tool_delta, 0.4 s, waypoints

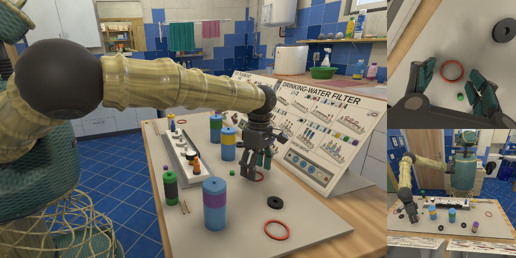R 184 389 596, 0 100 0, -75 1 -66, 75. Base. Camera 431, -2 37 93, 100 5 0

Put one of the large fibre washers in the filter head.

R499501512500500501500 B500500500
